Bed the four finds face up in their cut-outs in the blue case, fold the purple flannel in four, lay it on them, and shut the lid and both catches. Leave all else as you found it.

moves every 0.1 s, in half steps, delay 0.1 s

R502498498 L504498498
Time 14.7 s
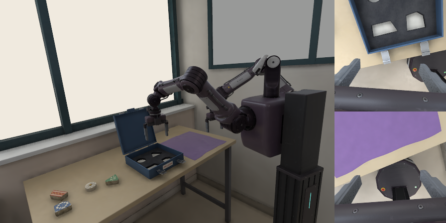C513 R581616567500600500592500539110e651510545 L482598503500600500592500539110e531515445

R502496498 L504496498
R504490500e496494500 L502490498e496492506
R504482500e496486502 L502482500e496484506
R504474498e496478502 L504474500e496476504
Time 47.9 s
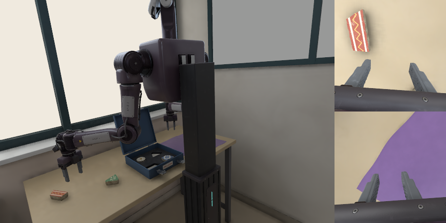C513 R503629624500600500600500494041e539567543 L368633470501600500540500592071e454568452

L433502454500490502500e429480480
L452500465498492502500
L477498481
hold
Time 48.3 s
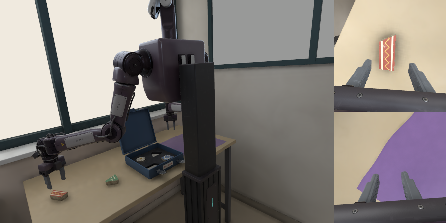C513 R503629624500600500600500494041e539567543 L353634459500600500532500595068e439565449

hold
L504498500500500500500
L502498500
hold
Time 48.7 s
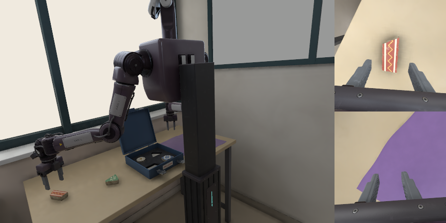C513 R503629624500600500600500494041e539567543 L352634459500600500532500595068e438564449

hold
hold
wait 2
L504498500
L506498502
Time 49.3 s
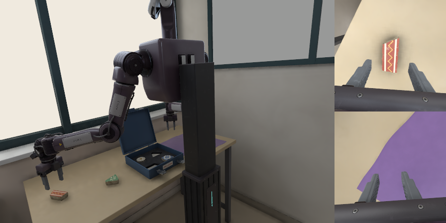C513 R503629624500600500600500494041e539567543 L352634459500600500532500595068e438564449

hold
hold
hold
L504522498500496500495
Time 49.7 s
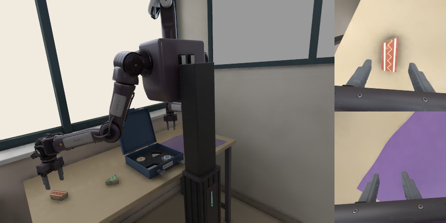C513 R503629624500600500600500494041e539567543 L352634459500600500532500595068e439564449

L506546498502494502493
L506552498502494502500
L502548496500494500500
L502540498
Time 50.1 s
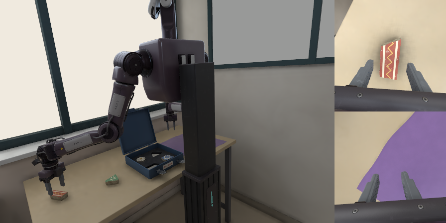C513 R503629624500600500600500494041e539567543 L353644459500600500528500596061e438564447

L504532500
L502516500500500502500
L502502500
hold
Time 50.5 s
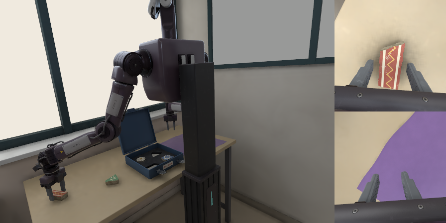C513 R503629624500600500600500494041e539567543 L352650458500600500527500596061e435563446

hold
L504498500500500500463
hold
hold
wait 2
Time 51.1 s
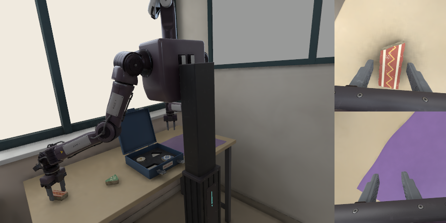C513 R503629624500600500600500494041e539567543 L353650458500600500527500596061e435563446

hold
hold
hold
L502492500
L502468500
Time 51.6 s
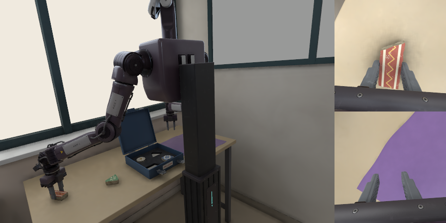C513 R503629624500600500600500494041e539567543 L353650458500600500527500596038e435563446

L504438502
L521418509500508500500
L541414518500520500500
L566438528500534500500
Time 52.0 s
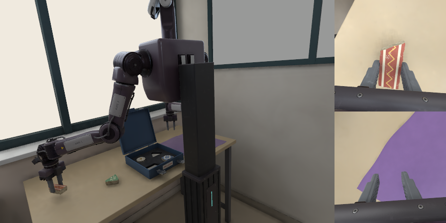C513 R503629624500600501600500494041e539567543 L354638459500600500530500595038e441565448

L588470537500544500500
L599490542500550500500
L599496542500552498500
L601498544500552498500
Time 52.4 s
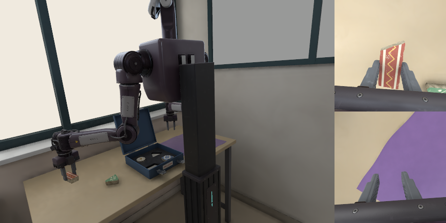C513 R503629624500600500600500494041e539567543 L371630467499600500557500582038e457569452

L601500544500552498500
L601500544500552500500
L599500544502552500500
L599500544502552498500
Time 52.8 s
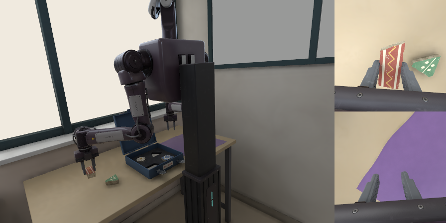C513 R503629624500600500600500494041e539567543 L393629476499600500584501553038e474569451

L599500544500552498500
L599500544500552500500
L599502542502552500500
L599502542502552498500
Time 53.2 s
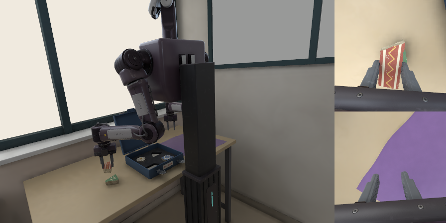C513 R503629624500600500600500494041e539567543 L415629486499600500599501517038e483566440

L599500544500552498500
L599500544500552500500
L601502542500552498500
L601502542502550498500
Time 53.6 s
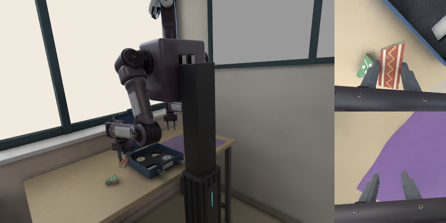C513 R503629624500600500600500494041e539567543 L436629496499600500597501477038e478562425

L599500544502550498500
L599500540500552498500
L592500536500548500500
L576500529500538500500
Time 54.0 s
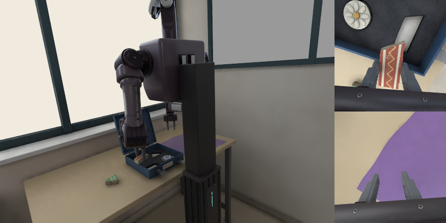C513 R503629624500600500600500494041e539567543 L458629506500600500581500441038e467563424

L553502521500528500500
L529500510500516500500
L510500501
hold
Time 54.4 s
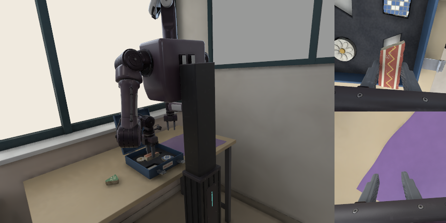C513 R503629625500600500600500494041e539567543 L470630511500600500566500425038e461565428

hold
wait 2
L500500496
L498500496
hold
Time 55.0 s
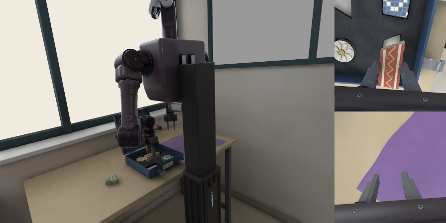C513 R503629624500600500600500494041e539567543 L470630511500600500566500425038e461565429

hold
hold
L502524500
L504548500502500500500
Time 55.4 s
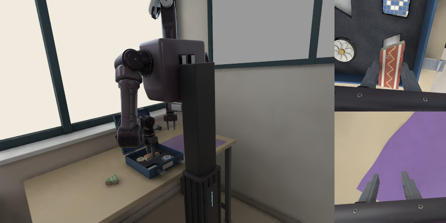C513 R503629624500600500600500494041e539567543 L470630511500600500566500425038e461565428

L500550498
L498540496
L500532496
L502528498e473498516
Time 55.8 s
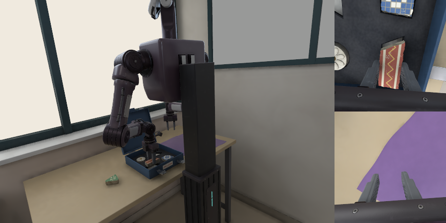C513 R503629625500600500600500494041e539567543 L470641511500600500566500425038e448564431

L502526498e479498515
L500522498e487498513
L500514498
hold
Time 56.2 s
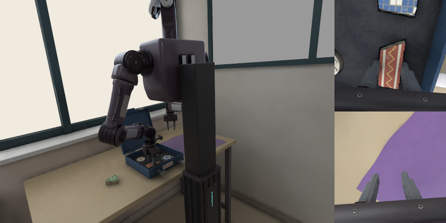C513 R503629625500600500600500494041e539567543 L470647511500600500566500425038e443563434

hold
L502500498500500500515
hold
hold
hold
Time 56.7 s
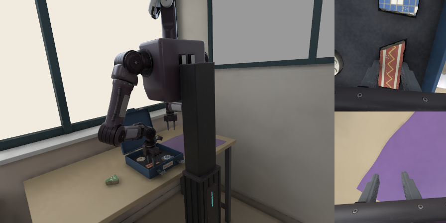C513 R503629624500600500600500494041e539567543 L470647511500600500566500425043e442563434

L502494498
L502470498
L498442496500500500504
L479428487500498500500
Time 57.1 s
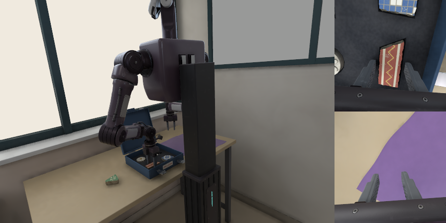C513 R503629625500600500600500494041e539567543 L470644511500600500566500425053e444563433

L452432475500494500507
L427460460500492500500
L411490449498490500508
L405504448498490500500
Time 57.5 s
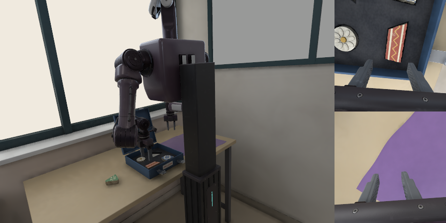C513 R504629624499600500600501494041e539567543 L461631506501600501569500428064e459564425

L407508450500490500507e489490479
L407508450500488502500
L407506450500488502506
L411506451500490500500
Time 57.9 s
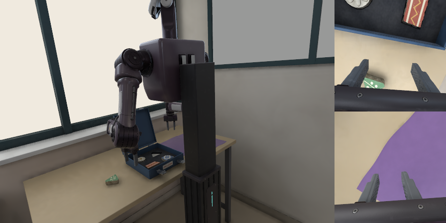C513 R503629625500600500600500494041e539567543 L440632495501600501575500434079e459561420

L415506455500490500504
L432504464500492502500
L450502473500494502500
L475500484
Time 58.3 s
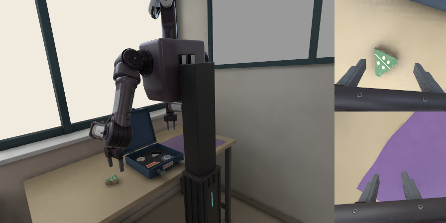C513 R503629624500600500600500494041e539567543 L421634486500600501579500439089e453558416

hold
hold
hold
L502500500
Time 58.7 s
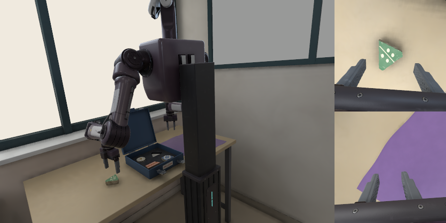C513 R503629624500600500600500494041e539567543 L418634484500600501580500440089e452558415

hold
L502512500498498500495e504506508
L504534500498496500500
L504548500500496500492
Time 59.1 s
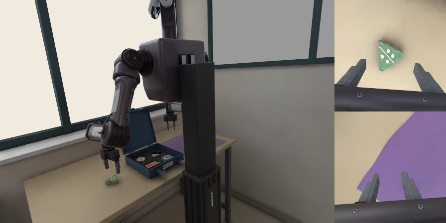C513 R503629624500600500600500494041e539567543 L418636484500600500581500441089e452558416

L504552498500496500500
L502548498
L500540498
L502526498
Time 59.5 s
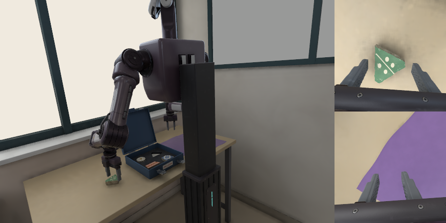C513 R503629624500600500600500494041e539567543 L418647484501600499582499443081e450557415

L502510498
hold
hold
hold
hold
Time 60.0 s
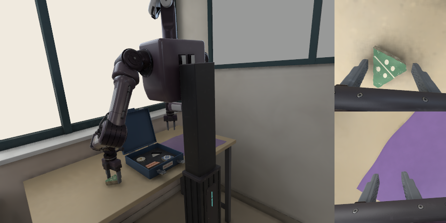C513 R503629624500600500600500494041e539567543 L418650484500600500582500443081e449557415

hold
L504498500
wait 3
L502500500500498500464
hold
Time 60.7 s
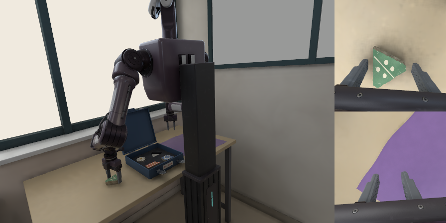C513 R503629624500600500600500494041e539567543 L419650484500600500582500443081e449557415

hold
hold
hold
hold
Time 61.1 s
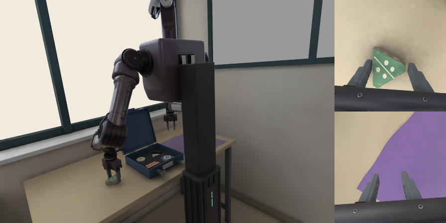C513 R503629624500600500600500494041e539567543 L419650484500600500583499444059e450557415

hold
hold
Le512506505
Le533512510
L502498500e545516513
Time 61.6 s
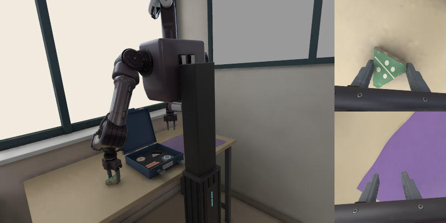C513 R503629624500600500600500494041e539567543 L418650484501600500582499443058e451557415

Le547516515
L502490500e545512517
L502460500e543510517
L504432506500494500500e552516531
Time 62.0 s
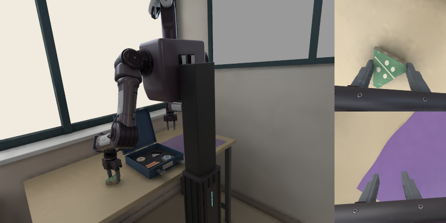C513 R503629624500600500600500494041e539567543 L419649484501600500583499444058e461560418

L515416519500476500500e580526567
L530420536498456500500e600524592
L545448553498438500500e572510564
L552476565498424500500e525500516
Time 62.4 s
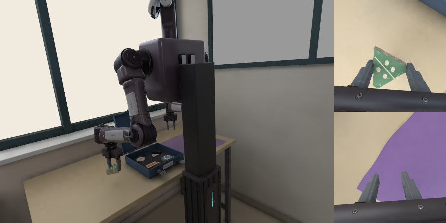C513 R503629624500600501600500494041e539567543 L422633488500600500591500459058e478564431

L552492567500420500500e493500490
L552498567502420500500
L552500567502420500500
L552498567502420500500
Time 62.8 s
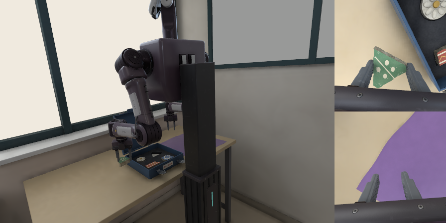C513 R503629625500600500600500494041e539567543 L433630503500600499598500518058e479564431

L552496567502420500500
L554498569500420500500
L554498567500420500500
L552498567502420500500
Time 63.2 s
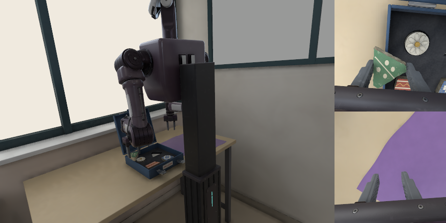C513 R503629624500600500600500494041e539567543 L445630519500600499570500572058e471566433

L552498567502420500500
L552498567502420498500
L552496567502420498500
L552496565500420500500
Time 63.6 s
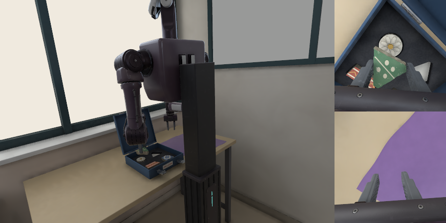C513 R503629625500600500600500494041e539567543 L456630534500600500515500599058e466569444

L552498565500420500500
L550498563502424500500
L543496553502434500500
L533496540500450500500
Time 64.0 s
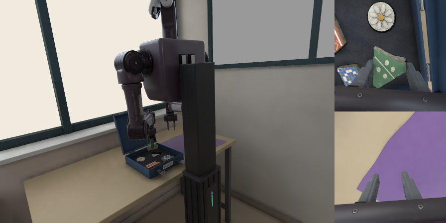C513 R503629625500600500600500494041e539567543 L468630549500600500455500589058e466569459

L517496519500474500500
hold
L500498496502500500500
hold
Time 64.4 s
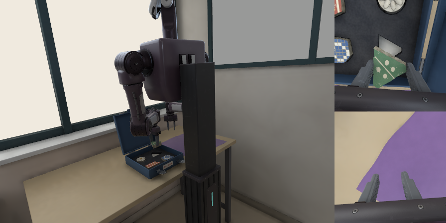C513 R504630625500600500600501494041e539567543 L472630555500600500435500576058e467568466

hold
hold
hold
L498498498
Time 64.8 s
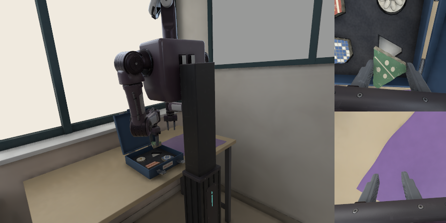C513 R503629625500600500600500494041e539567543 L472630554500600500435500576058e467568466

L498498496
hold
hold
hold
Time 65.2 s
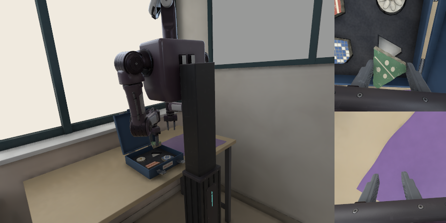C513 R503629625500600500600500494041e539567543 L472630554500600501436500576058e467568466

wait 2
Le496500498
L500502498
L498522494500498500500
L498544492
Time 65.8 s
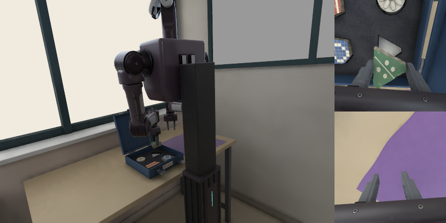C513 R503629625500600500600500494041e539567543 L472630555500600500436500576058e467568465

L500548492500498500500
L500540494e506500506
L500532496e502500506
L500526496e502498508
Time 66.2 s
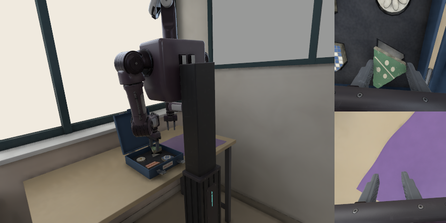C513 R504630625500600500600501494041e539567543 L472640554500600500434500575058e469568465

L500524496
L500522496
L502512498
L500502498500500500500
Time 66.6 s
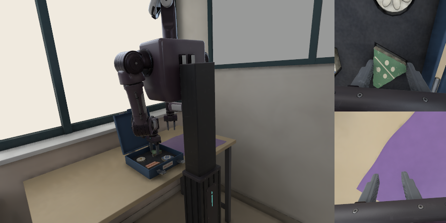C513 R503629625500600500600500494041e539567543 L471646553500600500434500575058e470568466

L500498498
hold
L500498498500500500515
hold
hold
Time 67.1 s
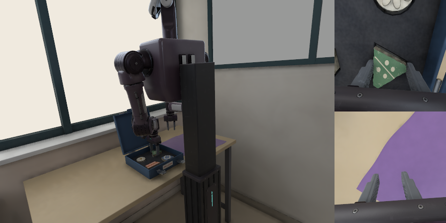C513 R503629625500600500600500494041e539567543 L471647553500600500434500575058e470568467

hold
hold
hold
L500494496
R500498496 L500468496500502500500
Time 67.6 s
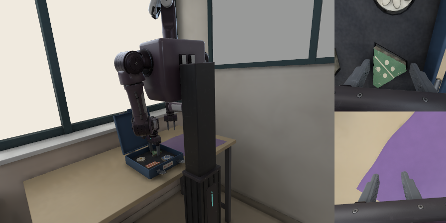C513 R503629625500600500600500494041e539567543 L471647554500600500434500575073e470567467

R500498492500502500500 L496440494500508500500
R499500476500508500500 L485434481500532500500
R496502460500512500500 L472446468500558500500
R495502452500516500500 L465468460500572500500
